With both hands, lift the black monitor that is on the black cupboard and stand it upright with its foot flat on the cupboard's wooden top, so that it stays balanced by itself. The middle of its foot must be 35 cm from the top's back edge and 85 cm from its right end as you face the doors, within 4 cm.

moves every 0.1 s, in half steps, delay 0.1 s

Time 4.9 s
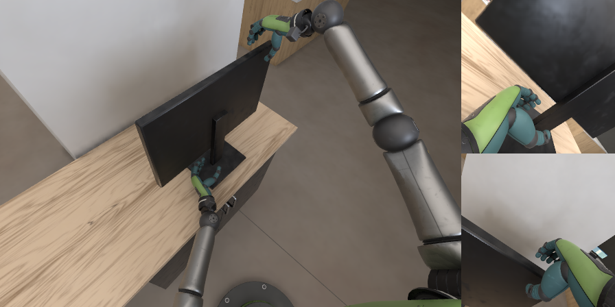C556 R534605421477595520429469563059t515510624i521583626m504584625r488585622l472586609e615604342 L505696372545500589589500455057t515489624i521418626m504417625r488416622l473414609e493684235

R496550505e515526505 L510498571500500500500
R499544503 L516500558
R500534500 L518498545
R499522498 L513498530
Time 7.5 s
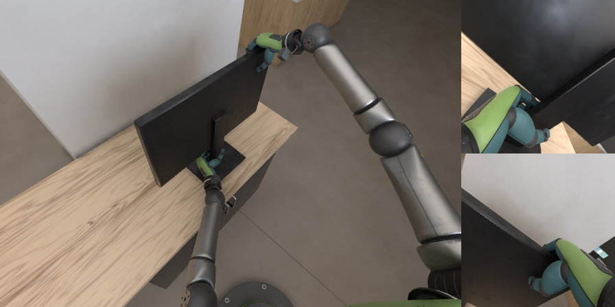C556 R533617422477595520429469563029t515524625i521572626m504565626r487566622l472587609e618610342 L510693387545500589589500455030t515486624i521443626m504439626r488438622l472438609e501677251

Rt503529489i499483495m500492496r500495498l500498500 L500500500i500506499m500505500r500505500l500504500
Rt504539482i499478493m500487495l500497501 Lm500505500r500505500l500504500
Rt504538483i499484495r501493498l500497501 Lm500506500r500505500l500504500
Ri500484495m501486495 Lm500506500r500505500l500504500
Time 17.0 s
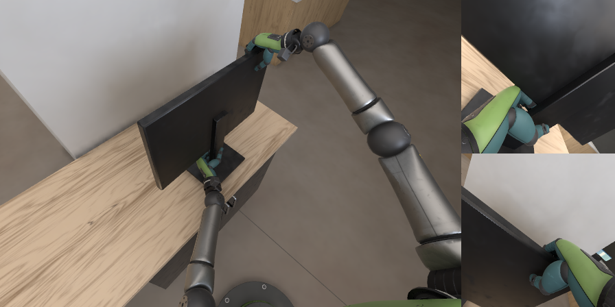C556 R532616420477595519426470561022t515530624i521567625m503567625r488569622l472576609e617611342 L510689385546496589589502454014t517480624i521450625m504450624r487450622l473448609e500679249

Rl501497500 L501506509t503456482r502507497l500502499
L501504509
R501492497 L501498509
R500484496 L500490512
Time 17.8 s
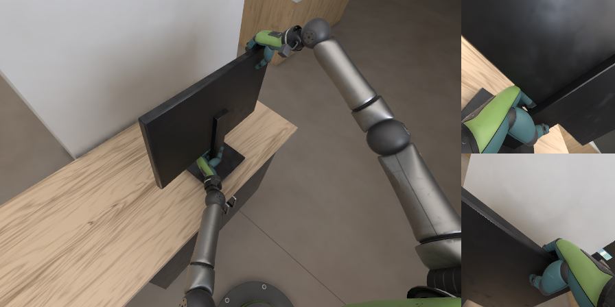C556 R532613421478596518426471561022t515529624i521566624m503566625r488568621l473575609e616608342 L510686385545496589589499455014t516480624i521451625m504450624r488450623l472447609e500680247

R501464495 L500464512
R501472495 L501472509
hold
Rt505539481l499498500
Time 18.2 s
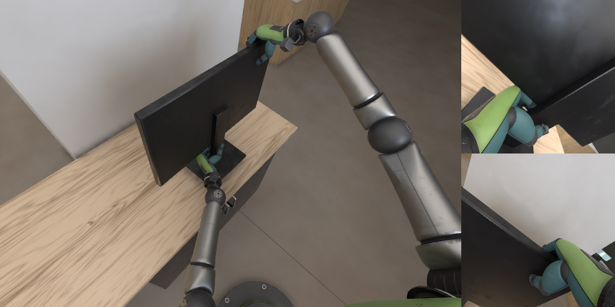C556 R532610421478596519426471561022t515529624i522566624m503566625r488568621l473575609e615607342 L510683385545495589589497454014t515480624i521451625m504450625r488449623l472446610e500680247

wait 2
R501486495
R501484495
R503482493
R503484493
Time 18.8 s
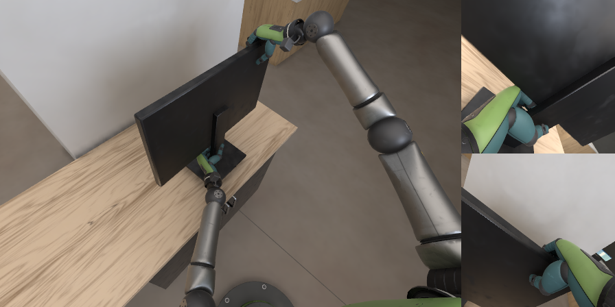C556 R532610420478596519426471561022t515529624i522566624m503566625r488568621l472574609e615606342 L510683385545495589589497454014t515480624i521451625m504450625r488449623l472446610e500680247

hold
hold
R502478496 L499480505
R501466495 L498470504
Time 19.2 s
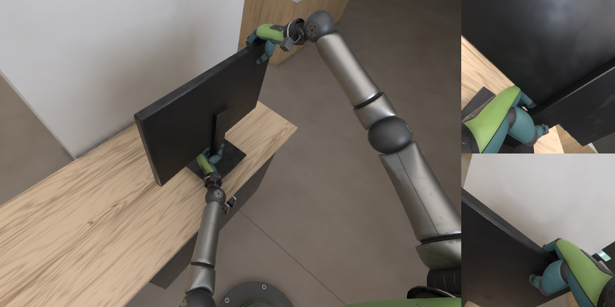C556 R532609420478596519426471561022t515529624i522566624m503566625r488568621l472574609e615606342 L510683385545495589589497454014t515480624i521451625m504450625r488449623l472446610e500680247

R496448489e495472496 L491456501493498511500
R486436480e487464494 L481448492
R463436461502502503500e478468490 L459446471
R440444443e471474490 L437452449
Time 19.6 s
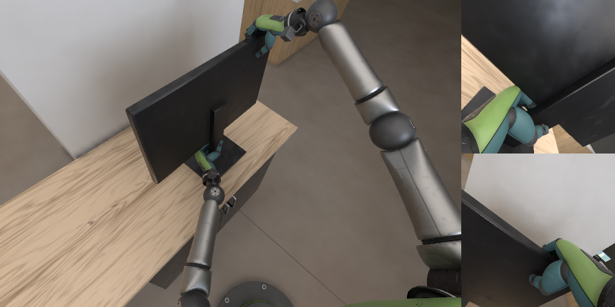C556 R528600417477595519427470561022t515529624i522566625m503566625r488568621l472574609e611600340 L506674383546494589589497454015t515480624i521451625m504450625r488449623l472446610e494679244

R426458430e468482489 L423466437
R423468429502502503500e468486489 L422476435
R427476432e465490488 L423482434
R426478430i499482494m501488496l500497500e460488484 L425482433487500510500
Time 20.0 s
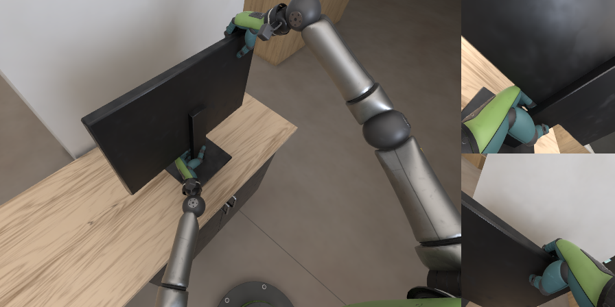C556 R510596402477595520427470561022t515529624i522566625m503566625r488568621l472574609e603597338 L488670369545494589589498455015t516480624i521451625m504450625r488449623l472446610e480678230

R425480428e456486482 L422484432
R425480428502504503500e453486479 L422484432
R426482427e451486476 L423486434490502511500
R428484431e449484472 L424486436
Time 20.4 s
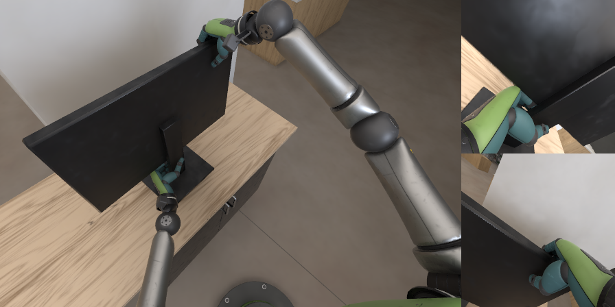C556 R492595387477595520427470562022t515528624i522565625m504566626r488567621l473573609e592595333 L470670354546493589589498454014t516480624i521451625m504450625r488449623l472446610e471676215

R430486433e445484466 L427486436
R428486434e442484462 L425486437
R428488431502504503500e443478455 L425488437
R428492431e447468450 L423490437488502512500
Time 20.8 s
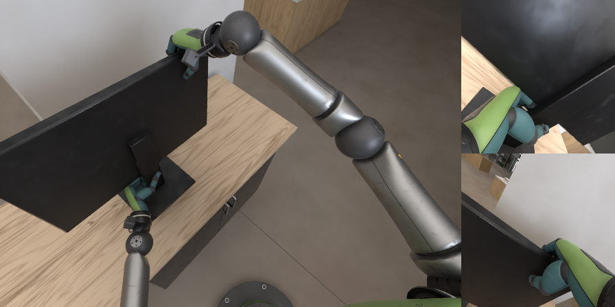C556 R475596373478596520427470562022t515528624i522565625m504565626r488567621l473573609e579592325 L453672340546493588588498453014t516480624i521451625m504450625r488449623l473446610e470677202

R430494433e448464445 L422490439
R434498437e447472443 L421488442
R446506448e455490452 L431494450
R460516461e467506468 L453510465487500513500
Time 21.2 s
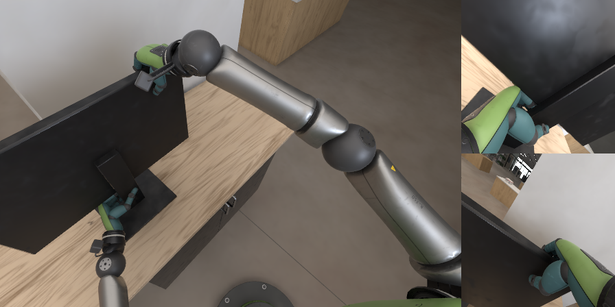C556 R459600360478595520428470562022t515528624i522565625m504565626r488567621l473573609e567588313 L436675327547493588588499453014t516480624i521451625m504450625r488450623l472446610e471678196

R477530477e483516487 L475526482
R489534486e496518505 L485530490
R498530492e505518513 L494526494
R501522495e508514514 L499518498
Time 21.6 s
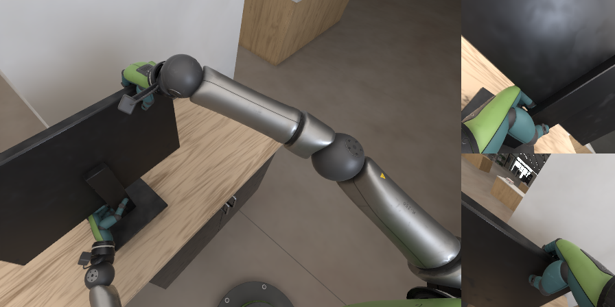C556 R455609357478595520428470562022t515528624i522565625m504565626r488567621l473573609e565592313 L432684323547492588588498453014t516480624i521451625m504450625r488450623l472447609e476682197

R502516496e507510512 L501512502
R504512495e506508510 L501510502
R504510495e505506509 L500504500
R505510497e505506509 L499500498
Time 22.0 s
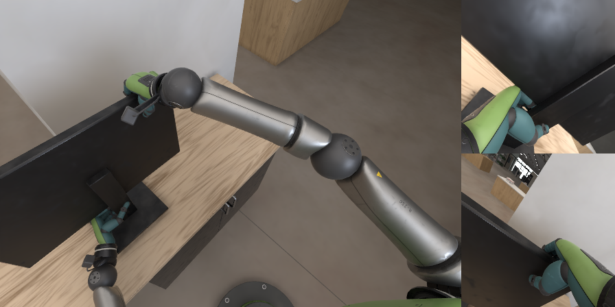C556 R455614356478595520428470562022t515528624i522565625m504565626r488567621l473573609e566595315 L432689323547492588588498453014t516480624i521451625m504450625r488450623l472447609e478684199

R503504498e504504507 L501494497
R503498498e502502503 L502488499
Re501500502
R503494498
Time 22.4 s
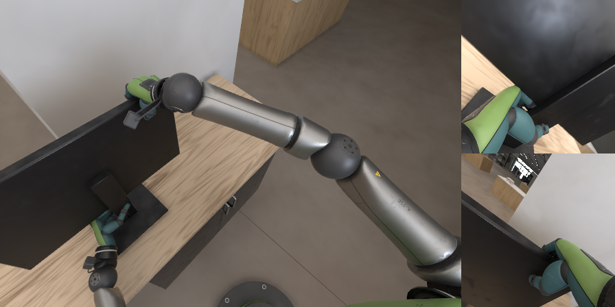C556 R455616356477595520428470562022t515528624i522565625m504565626r488567621l473573609e567596316 L432691323547493588588499453014t516480624i521451625m504450625r488450623l472447609e479685199

hold
hold
R502500499501502502500t502522493i499491497m500494498r500498499 L501500502t501476495i499512495m500505498r500504498l500502500
Rt501500500i500499500m500499500r500499500l501500500 L501506502t500499500i500501500m500501500r500501500l500501500
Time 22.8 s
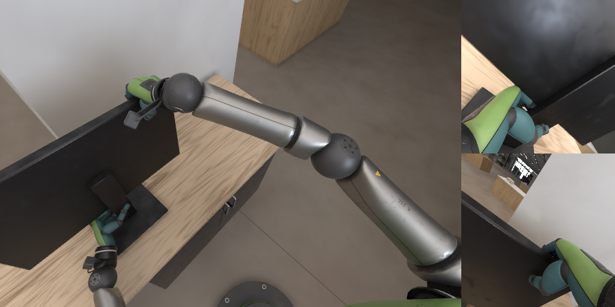C556 R455616356477595519428470562023t515527624i522565625m504565626r488567621l473573609e567596316 L432691322547493588588499453015t516480624i521450625m504450625r487450623l472447610e479685200

Rt500499500i500501500m500501500r500501500l500501500 L501514502t500501500i500499500m500499500r500499500l500499500
Rt500500499i500502500m500502500r500502500l500503500 L501518502t500501499i499499500m500498499r500498500l500498500
R501500502t500501499i500503500m500503500r500503500l499503500 L502522499488502507500t499501499i500496501m500497499r500497500l499496500
R500500500t500500499i500504500m500504500r500504500l500504500 L502524499t499501499i500496500m500497500r501497500
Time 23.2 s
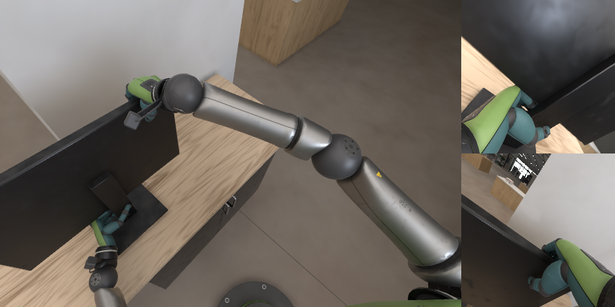C556 R455615356477595520429469563028t516523624i522567625m504567626r488569621l473575609e567596316 L432692323547497588588501453020t517483624i521449626m504448624r487447623l473444610e479685200

R500496500t500493500i500509501m500508500r500509500l500507500 L499520494t499502500i500486499m500487501r501489500l500490500
R500488500t499488500i500514501m500512500r500513500l500512500 L496512489t498504500i500476498m500483501r500478500l499485500
R499474498t500484500i500517500m500515499r500515500l500512500 L490506476t499507501i500476498m500479501r500478499l500485500
R499458498t500487500i499515500m500514499r500514500l500510499 L484502461t499511500i500479499m500484500l500483500
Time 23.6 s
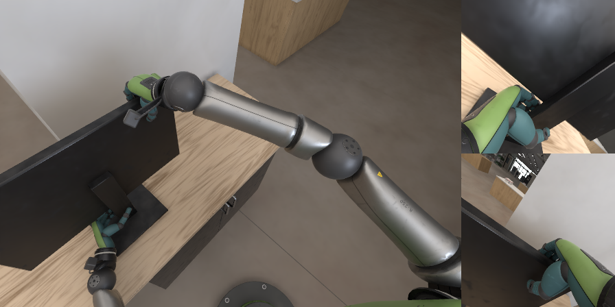C556 R455612356477595520429469563053t515512624i522581626m504580626r488582621l473588609e566594315 L431695320547500588588501453043t515487624i521428625m504430625r488428623l472430610e478684198

R503442498t500493500i499508500r500507500l500504499 L481500444t500514500i500483500m500482500r500487499l500480499
R509430495i499501500m500504500r500502500l500502499 L483500433t500514500i500485501m500483500r500485500l500481497
R522424482l499500500e516452495 L492498421t500508500r500486499
R534428468i500499500l500499501e541442518 L507494414500502500500t500501500
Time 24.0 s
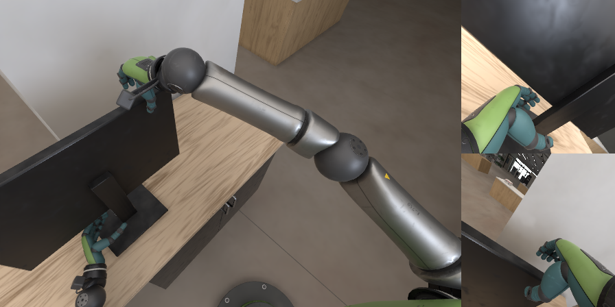C556 R457598354477595520429469563068t515505624i521588626m504588625r488589622l473592608e566587312 L427695306547500588588500453080t515503624i521408626m504409626r488410622l472408608e478683187

R553442457l500498501e565448538 L525492417t500497500e529502420
R559464451e571462544 L540492423t500496500
R549482461 L554492431
R529492474 L556492438
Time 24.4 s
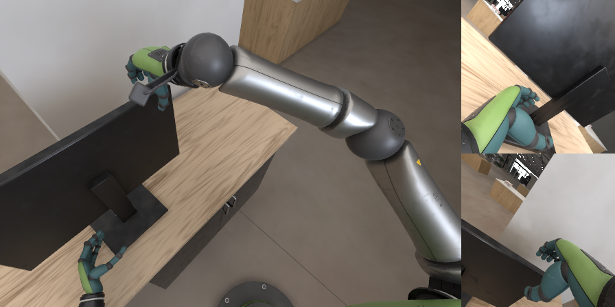C556 R469589345476595521429469563068t515505624i521588626m504588625r488589622l473590609e579578319 L435693288547501588588500453077t515500624i521407626m504408625r488407621l472406607e485683169

R513498487 L545494455
L530496473
L514498489
hold
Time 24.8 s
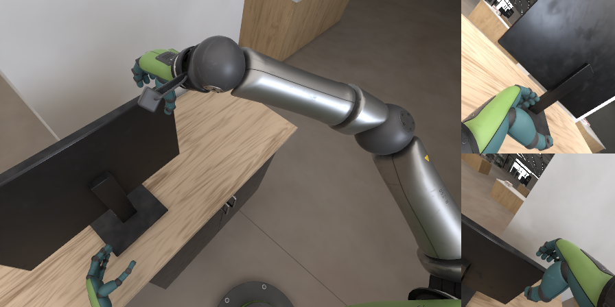C556 R470589343477595520429469563068t515505624i521588626m504588625r488589622l473590609e581577320 L441692281547500588588500453077t515499624i521407626m504408625r488407621l472406607e491682160

hold
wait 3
R498504501
R498506504
hold
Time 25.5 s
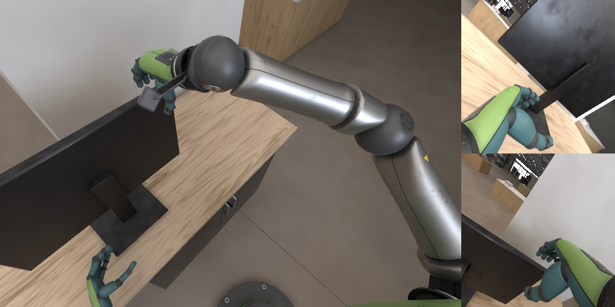C556 R470589343477595520429469563068t515505624i521588626m504588625r488589622l473590609e581578320 L441692281547500588588500453077t515499624i521407626m504408625r488407621l472406607e491682161

R498502501
hold
hold
hold
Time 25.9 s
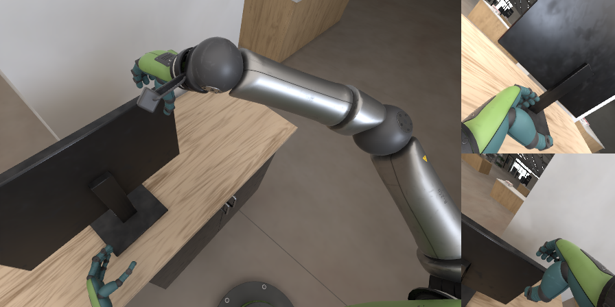C556 R470590344477595520429469563068t515505624i521588626m504588625r488589622l473590609e581578320 L441692281547500588588500453077t515499624i521407626m504408625r488407621l472406607e491682161

hold
hold
hold
hold
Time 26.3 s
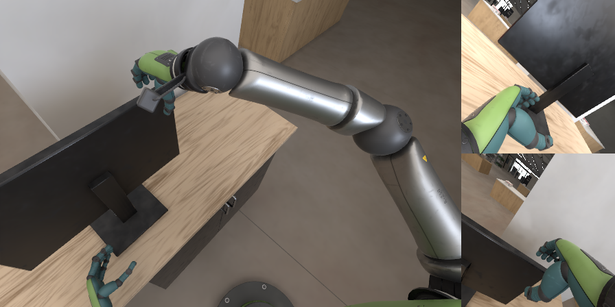C556 R470590344477595520429469563068t515505624i521588626m504588625r488589622l473590609e581578320 L441692281547500588588500453077t515499624i521407626m504408625r488407621l472406607e491682161

done
